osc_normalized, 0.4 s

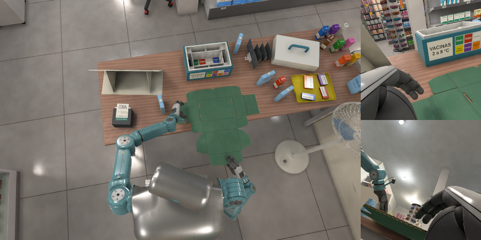R 240 -329 776, 77 54 -33, 38 2 93, 45, tips 15 18 124, 21 76 125, 4 79 125. L 579 -78 843, 16 -50 -85, -98 -18 -7, 69, tips 15 -5 125, 21 -89 125, 4 -89 125. Base. Camera 73 -11 2278, 29 -3 -96, -8 -100 0

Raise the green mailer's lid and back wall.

[0.000, 0.000, 0.000, 0.000, 0.000, 0.000, -0.24, 0.000, -0.011, 0.000, 0.000, 0.013, 0.000, 0.000, 0.000, 0.000, 0.000, 0.000, 0.000, 0.000, 0.000, 0.000, -0.45, 0.000, 0.000, 0.000, 0.000, 0.000, 0.000, 0.000, 0.000, 0.000, 0.000, 0.000, 0.000]
